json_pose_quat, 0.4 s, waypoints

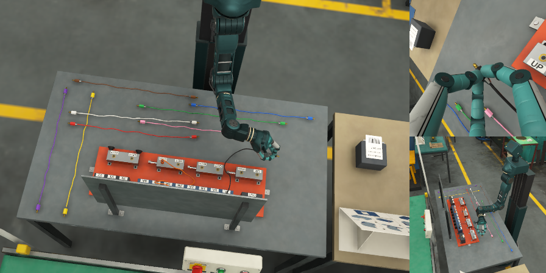R 429 253 141, 17 65 -74, -6 -75 -66, 1, tips 0 0 148, 12 7 151, -11 6 151. Base. Camera 1125 -113 1927, -39 3 -92, -6 100 6
{"arm": {"position": [0.429, 0.253, 0.141], "rotation": [0.350, -0.932, 0.056, -0.069], "gripper": 0.001, "thumb": [0.000, 0.000, 0.148], "index": [0.012, 0.007, 0.151], "middle": [-0.011, 0.006, 0.151]}, "base": [0.000, 0.000, 0.000]}

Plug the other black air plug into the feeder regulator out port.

{"arm": {"position": [0.467, 0.215, 0.172], "rotation": [0.163, -0.981, -0.059, -0.092], "gripper": 0.017, "thumb": [0.000, 0.015, 0.137], "index": [-0.014, -0.008, 0.130], "middle": [0.016, -0.010, 0.129]}}
